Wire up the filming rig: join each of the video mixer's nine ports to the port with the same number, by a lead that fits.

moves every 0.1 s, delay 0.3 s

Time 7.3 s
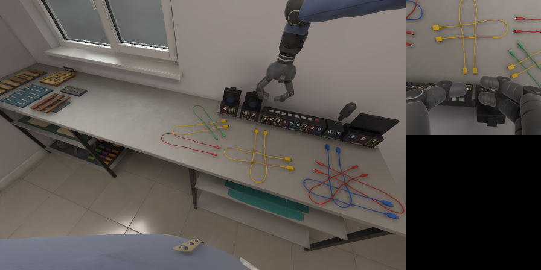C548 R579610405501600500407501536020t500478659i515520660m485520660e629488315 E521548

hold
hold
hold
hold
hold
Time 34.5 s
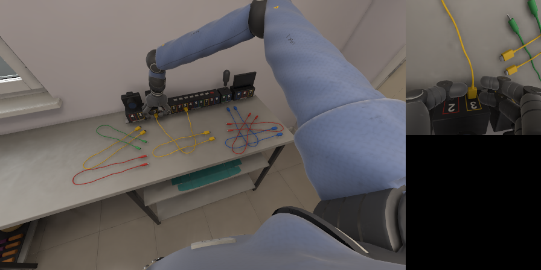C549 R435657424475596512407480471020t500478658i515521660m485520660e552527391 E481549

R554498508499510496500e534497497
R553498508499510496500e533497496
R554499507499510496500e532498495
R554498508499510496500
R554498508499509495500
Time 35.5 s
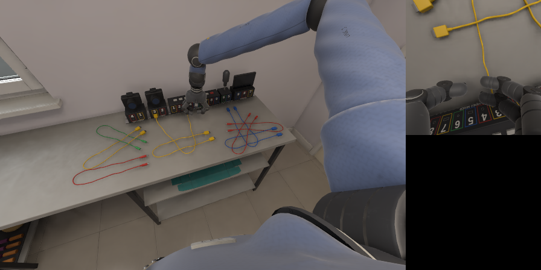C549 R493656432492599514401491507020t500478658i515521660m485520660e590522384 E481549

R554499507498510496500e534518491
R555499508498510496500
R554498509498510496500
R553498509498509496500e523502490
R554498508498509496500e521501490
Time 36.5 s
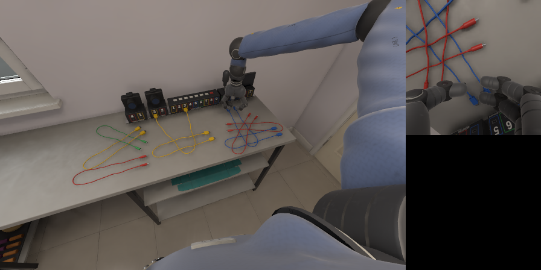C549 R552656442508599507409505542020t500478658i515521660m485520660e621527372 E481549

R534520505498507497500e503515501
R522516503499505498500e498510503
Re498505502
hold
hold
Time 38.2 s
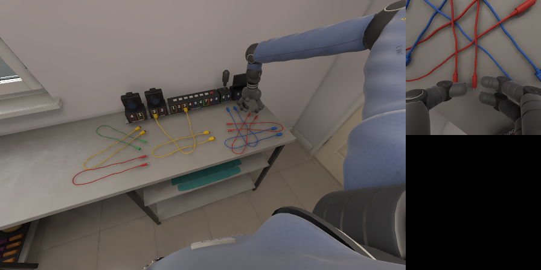C549 R574667446513599502417510554020t500478658i515521660m485520660e626533371 E481549

R499507498
hold
R500499498
hold
hold
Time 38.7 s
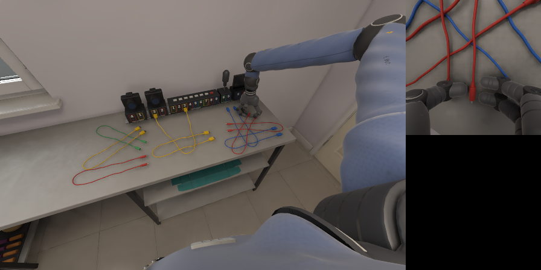C549 R574676446514599501416511554019t500478658i515520660m485520660e625540372 E481549

R500500498i500501501
R501501498
hold
Ri500502501
hold
Ri500502502
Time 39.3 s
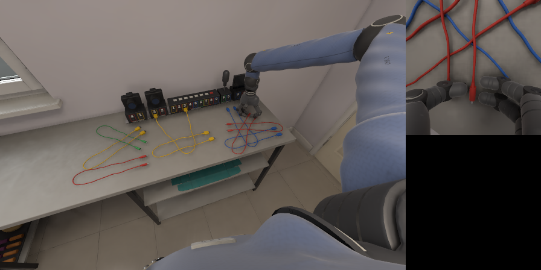C549 R574676446513599502416510554020t500478658i515520659m485520660e626540372 E481549

Rt500504500i500498502m500496500
Rt500505500i500497501m500495500
Ri500496501m500495500
Rt500503500i500496501m500495500
Rt500503500i500496501m500495500
Rt500503500i500496501m500495500
Rt500503500i500496501m500495500
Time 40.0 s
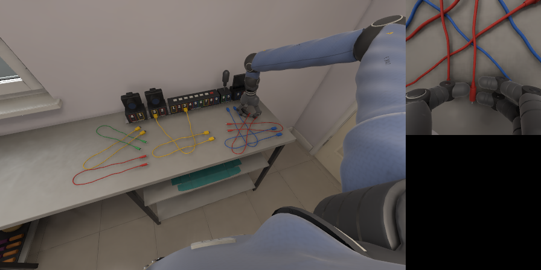C549 R574676446513599502416510554010t500483658i515517659m485515660e626540372 E481549

Rt500499500i500496501m500500499
Rt500498500i500496501m500501499
Ri500496501
Ri500496501
Ri500496501
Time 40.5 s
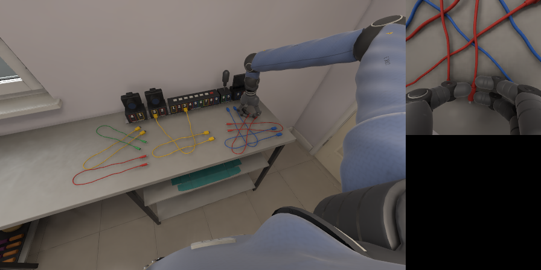C549 R574676446513599502416510554005t500484659i515511659m485512660e626540372 E481549

Ri500496501
Rt500503499i500500499m500499500
Rt500505498i500499499m500497499
R500497498
R500493499
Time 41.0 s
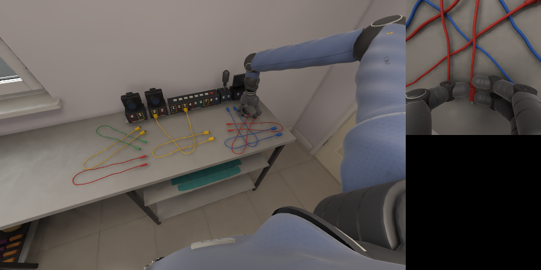C549 R574676446513599502416511554005t500483659i515507660m485513660e626540372 E481549

R499490499
R499489499t500504498m500497499
R499492499
Rt500505497i500496498m500496498
hold
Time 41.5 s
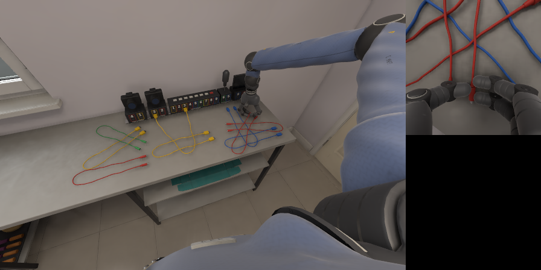C549 R574673446514599502416511554003t500485658i515508660m485512660e627539371 E481549

hold
Rt500506497i500495498m500495498
hold
Rt500507496i500494497m500494497
R499497498
Rt500508496
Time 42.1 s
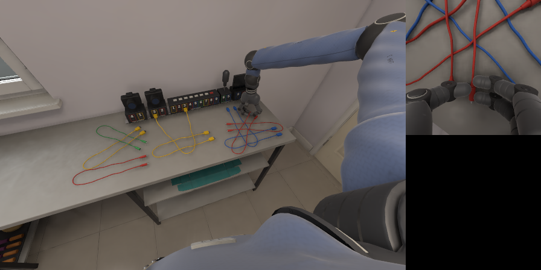C549 R574673446514599502416511554003t500485659i515508660m485512660e626539371 E481549

R499498499
hold
hold
R499495499
R499491499
R500484501501497500500
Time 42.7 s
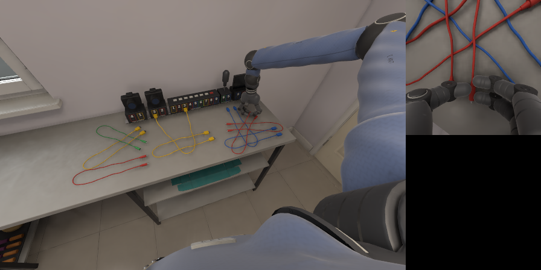C549 R574673446514599502416511554003t500485659i515508660m485512660e626539371 E481549

R501479503501494501500
R502476506500489501500
R503477508501484501500
R503479511501482502500e505490495
R505482513501482502500e504492496
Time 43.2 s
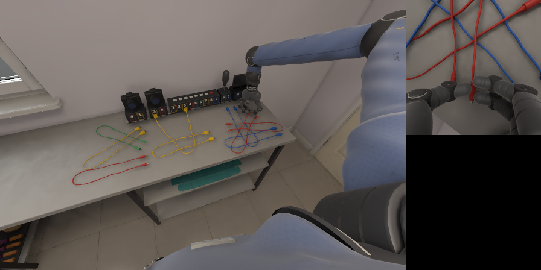C549 R575666447513599503413509549003t500485659i515508660m485512660e629536369 E481549

R505486517501481502500e502496498
R506492519501481502500e500500500
R506496521500481502500e498505502
R504499521500481503500e499514503
R502502521501482503500
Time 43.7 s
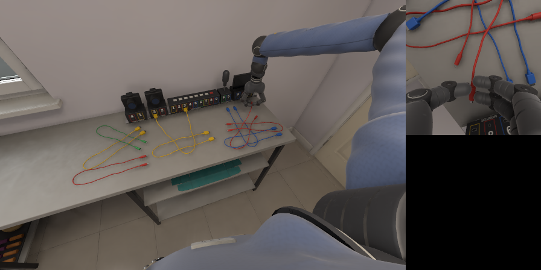C549 R577658455507599508402506517003t500485659i515508660m485512660e631532367 E481549

R501504521501482502500
R498504521501482502500
R495506521500483502500e484514512
R493509523500489501500e479519515
R491511524e473519518
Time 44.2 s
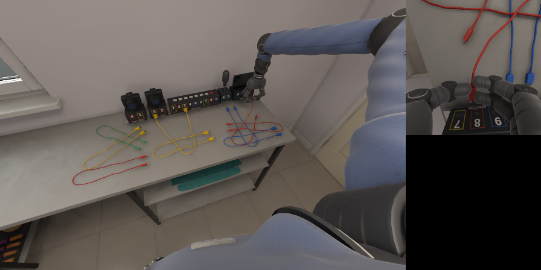C549 R578659467499600510402501482003t500485659i515508660m485512660e628535369 E481549

R493509518501500500500e478514514
R495506509
R498501502
R499499499
hold
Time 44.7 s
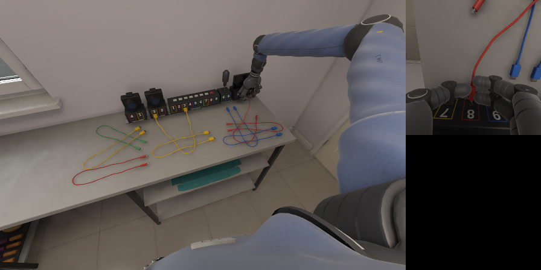C549 R576665478497600509405500470003t500485659i515508660m485512660e619542375 E481549

hold
hold
R499499500
R499500501
R499500502
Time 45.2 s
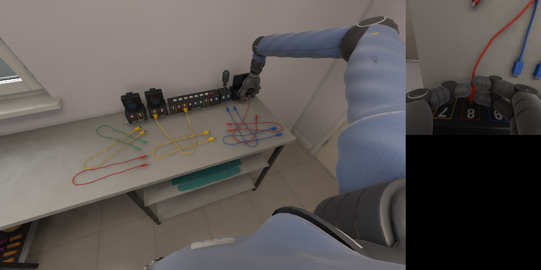C549 R575666479497599510405500470003t500485659i515508660m485512660e619542376 E481549

R499500502
R499501502
R498502502
R498501502
R499500502
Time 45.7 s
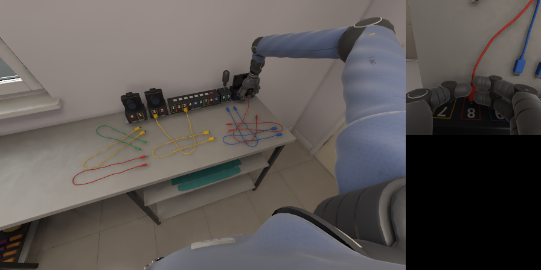C549 R575667481497599510405500470003t500485659i515508660m485512660e617543377 E481549

R499499502
R498498503
hold
hold
hold
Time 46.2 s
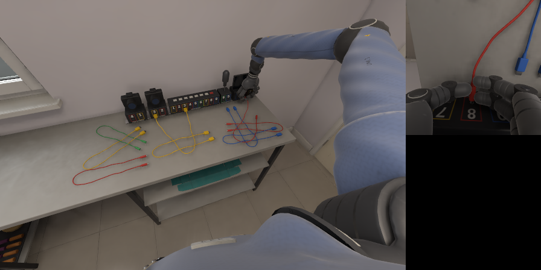C549 R575668482497599510405500470003t500485659i515508661m485512660e616544378 E481549

R499497501t500510495i500491495m500491496
R499496501t500516489i500486491m500486492
Rt500521485i500482488m500482489
R498495501t500521485i500481488m500481489
R498495502
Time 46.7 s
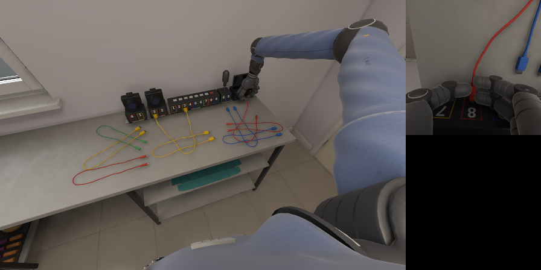C549 R574667482497599510405500470002t500486659i515508661m485512661e615544378 E481549

Rt500522484
R497496504m500480488
R497496506
R496496507
R496496508
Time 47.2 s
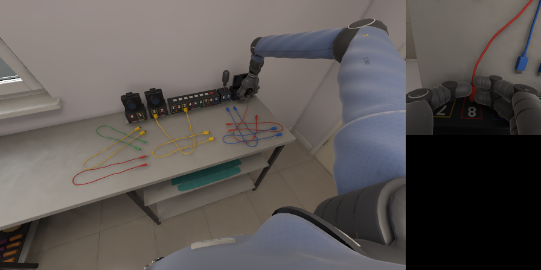C549 R574667483497600509405500470002t500486659i515508661m485512661e615544378 E481549

R497496505t500522484i500480487
hold
R498496503501500500500
R498496502
R499496500
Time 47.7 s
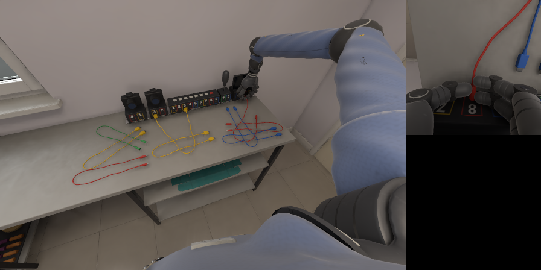C549 R574667484497600509405500469002t500486659i515508661m485513661e613544379 E481549

R499497499
hold
hold
Rt500520486i500483489m500482489
Rt500510492i500493493m500492493
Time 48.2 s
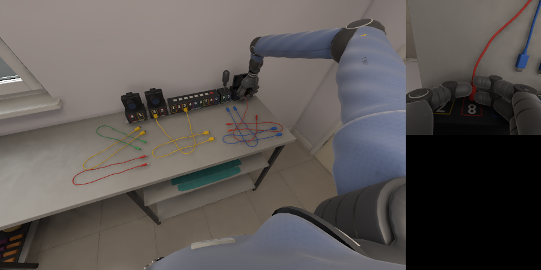C549 R574667483497599510405500470002t500486659i515508661m485512661e614544378 E481549

Rt500498498i500506497m500503497
Rt500493500i500511499m500507499
Rt500492501i500511500m500507500
Rt500494501m500507501
Rt500498500i500503500m500506501
hold
Rt500501500i500499500
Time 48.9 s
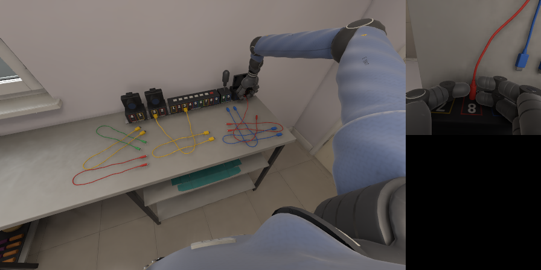C549 R574667484497599510405500469016t500480659i515518660m485517660e614544378 E481549

hold
Rm500501500
Rm500500501
R500495498m500499500
R500490496
R502483490m500498500
R506477480
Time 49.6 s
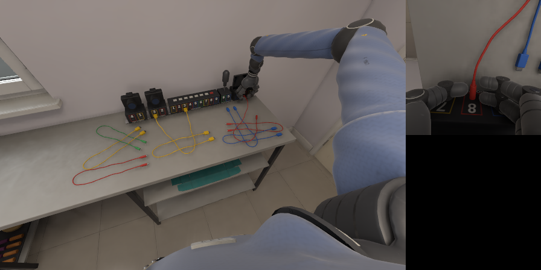C549 R574667484497599510405500469018t500480659i515519660m485521660e615543378 E481549

R504477468500494500500e525487485
R497482457499484500500e527485482
R485488453499475501500
R474494455498470501500
R467498456498468501500
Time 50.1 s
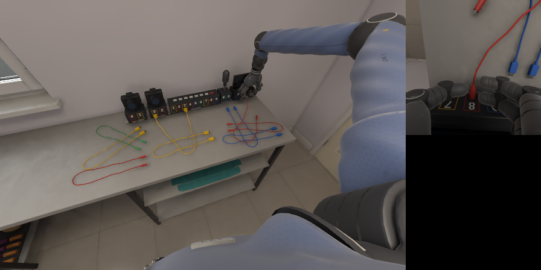C549 R575657471496599510409500460017t500480659i515519660m485520660e627536370 E481549

R464499457498467500500
R465499456498467500500e499494500
R466499456497467501500e496494502
R467503458497468501500e495496503
R469511460498469501500e492504506
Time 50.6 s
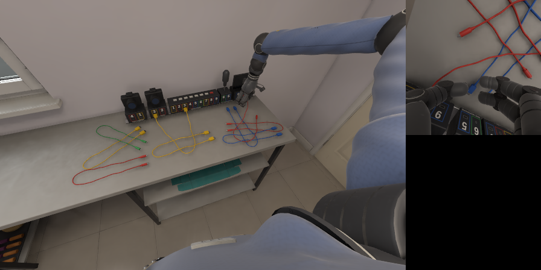C549 R561656450492600506440500420017t500480659i515519660m485519660e633532366 E481549

R471517465498471500500e492514508
R477519472498475500500e493518508
R485515481499483500500e494512506
R493506491
hold
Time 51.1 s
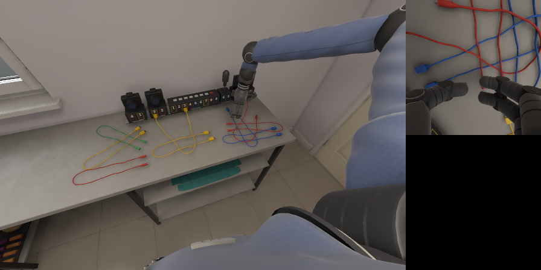C549 R545661430491600498492497400017t500480659i515519660m485519660e630535368 E481549

R500498499500500501500
R500498499
hold
R499507499
R498522499502500499500
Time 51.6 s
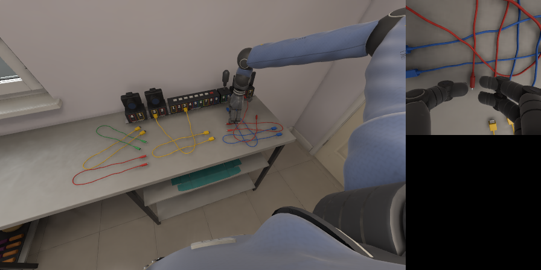C549 R543665427491600497503497400017t500480659i515519660m485519660e630536369 E481549

R498528499503500499500
R498523499
R499513499
hold
hold
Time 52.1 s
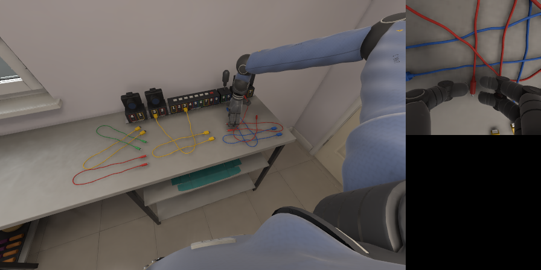C549 R542674427492600499503499400017t500480659i515519660m485519660e628541370 E481549

Rt500504500i500497501m500495500
Rt500505500i500496501
Ri500495501m500494500
Rt500504499i500495500m500494499
Rt500504500i500495500m500494500
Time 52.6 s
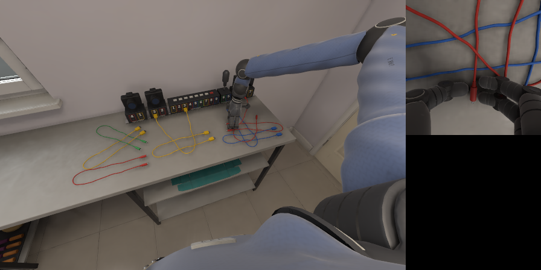C549 R542676427492600499503499400014t500482659i515517660m485517661e628541371 E481549

Rt500499500i500495500m500500499
Rt500500499i500499500m500498499
Rt500503498i500497499m500496498
hold
R499496499i500498499
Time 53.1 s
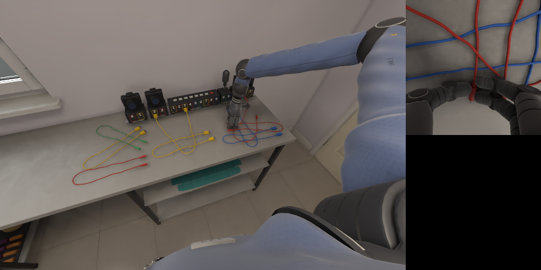C549 R542676427491600499503499400006t500484659i515511660m485513660e628541371 E481549

R499491499e499495500
R496481499500502500500
R491470498500505500500
R483461497500510500500
R474459496499514500500
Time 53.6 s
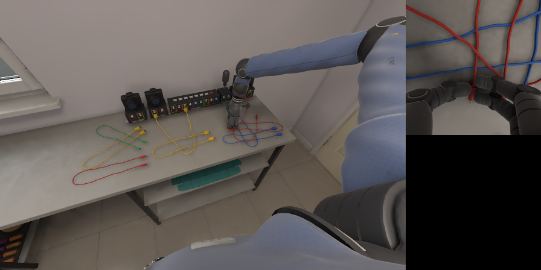C549 R542674427491600499503499400004t500485659i515511660m485511660e628539370 E481549

R462469495498517499500e477490513
R452484494498518499500e466493519
R446495494498517500500
R446499493498517500500
R448499493499517500500
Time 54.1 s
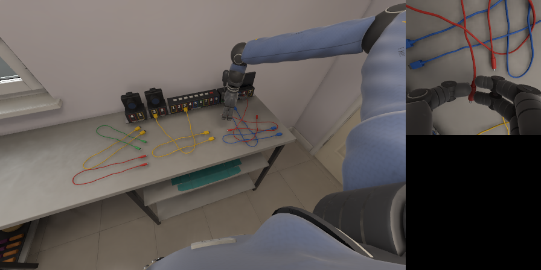C549 R525657426491600500476498403004t500485659i515511660m485511660e620533374 E481549

R447499493499518501500e462505517
R447499493499518501500
R446499493499517501500
R446500493499517501500
R446499494499517501500e459508512
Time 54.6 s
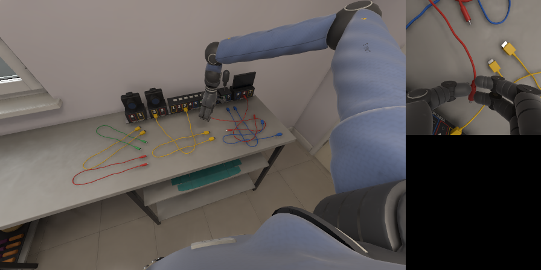C549 R500657423491600499449495414004t500485659i515511660m485511660e599535384 E481549

R447499493499517501500e456508511
R446499492499518501500e456510510
R447499493500517501500e459509508
R447500494500517501500
R448501497499517502500
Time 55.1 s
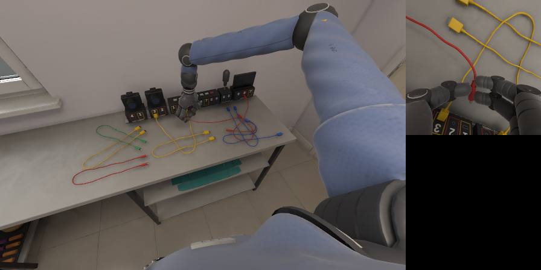C549 R469658419490599499422492438004t500485659i515511660m485511660e576539390 E481549

R451501503499516502500
R464505515500514501500
R476508524501511501500e473512501
R486510529501506501500e478509500
R491510527e482508500
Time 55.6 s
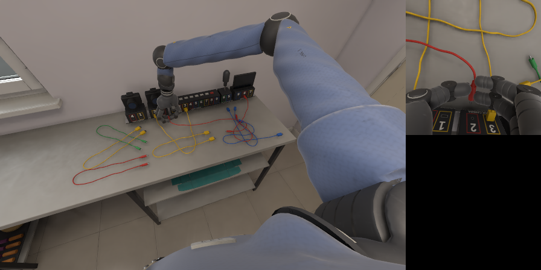C549 R445659420488599500409489461004t500485659i515511660m485511660e555545393 E481549

R494508518
R496505509
R498503502
hold
hold
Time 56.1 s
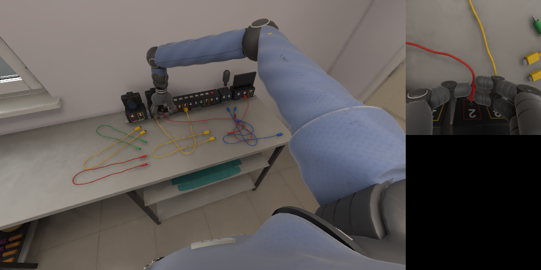C549 R439664432488599501406489468004t500485659i515511660m485511660e546548392 E481549

hold
hold
hold
R499501501502497502500
R499503503503494504500
R499504503
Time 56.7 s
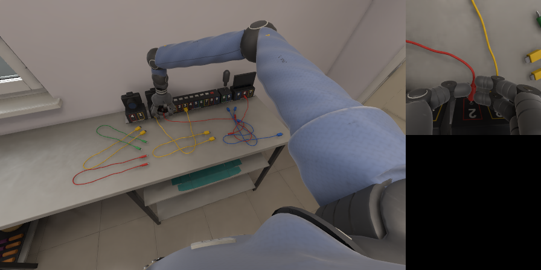C549 R439665433487599502406489468004t500485659i515511660m485511660e546548393 E481549

R498503503501499502500
R497502502
R498501501
R499499501
R499498501t500504498i500498499m500496498
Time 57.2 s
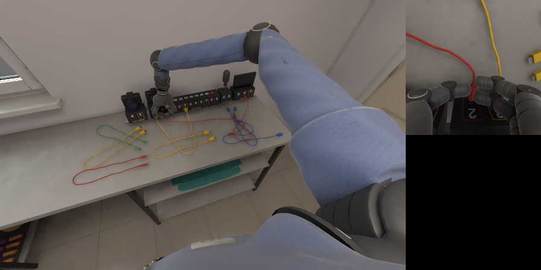C549 R438667435483598504408486463004t500485659i515511660m485512660e549550393 E481549

R499498501
Rt500505497i500497499m500495498
hold
R499498499t500506496i500497498m500494497
hold
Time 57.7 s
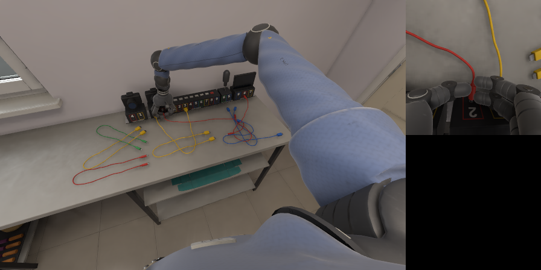C549 R438667436483598504408486463003t500485659i515510659m485512660e548550393 E481549

Rt500507496i500496498m500493497
hold
hold
hold
R498497499t500509495i500495497m500492496
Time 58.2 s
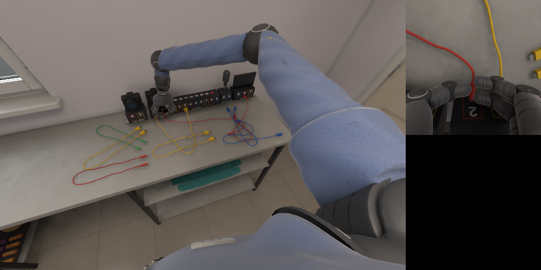C549 R438667436483598504408486463003t500485659i515510659m485511661e548550393 E481549

Rt500510494i500494497m500491495
R498497500t500511494
Rt500511493i500493496
R498497500t500512493m500490494
R497497502
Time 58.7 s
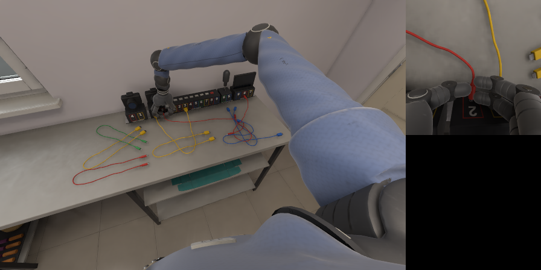C549 R438667436483598504408486463003t500485659i515510659m485511661e548550393 E481549

R496497505
R496497506t500513492i500492496m500489494
R496497506t500514491i500491495
R497497504i500490495m500488493
hold
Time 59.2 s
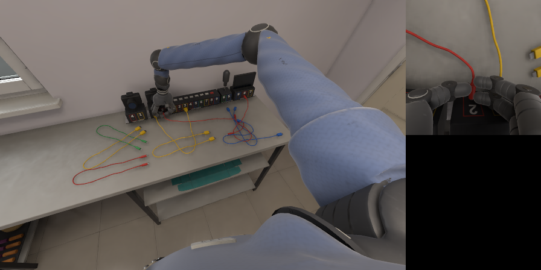C549 R437667438483598504408486463003t500485659i515510659m485511661e547550393 E481549

R497497502t500515490m500487493
R498497501
R499497499t500516490i500489494
R499498498t500517489i500488493m500486492
hold
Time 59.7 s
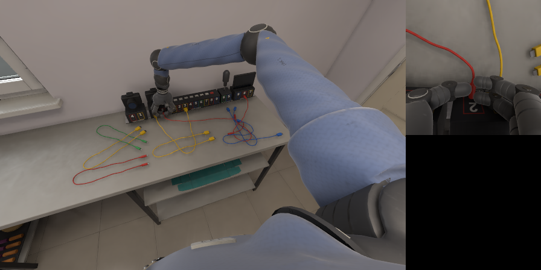C549 R437667438483598504408486463003t500485659i515509660m485511661e547550393 E481549

Rt500518488m500485491
hold
Rt500519488i500487492m500484491
hold
Rt500519487i500486492m500483490
Rt500516489i500489493m500487492
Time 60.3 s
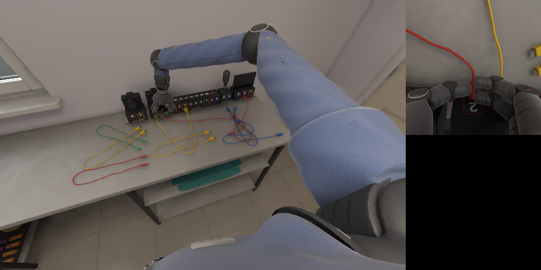C549 R437667438483598504408486463003t500485660i515509660m485511661e547550393 E481549

Rt500506495i500499497m500496496
Rt500496498i500507499m500506498
Rt500494499i500510500m500508499
Rt500493500i500510501m500509500
Rt500496500i500505501m500508501
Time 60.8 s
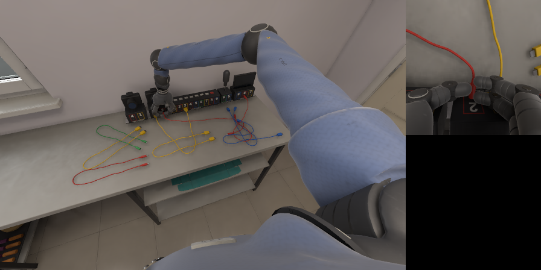C549 R437667438483598504408486463003t500485659i515510659m485511661e547550393 E481549

Rt500499500
hold
hold
hold
hold
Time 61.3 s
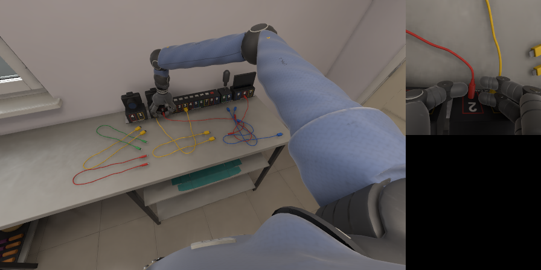C549 R437666438483598504408486463019t500479658i515519660m485521660e547550393 E481549

R499498499m500500501
R500494498m500499500
R500489496
R503482488m500498500
R506477478500499499500e512486500
R507479472500489499500e512485500
R505485471500475499500m500499500e505484499
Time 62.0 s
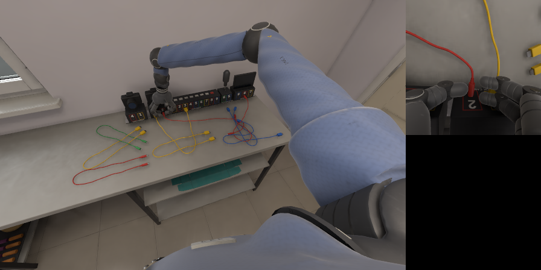C549 R437663436483598504408486463018t500479658i515519660m485521660e549548392 E481549

R499491473500464499500
R495496476500459498500
R491496478500457498500
R489498477500456499500e476486498
R489499477500456499500e475484497
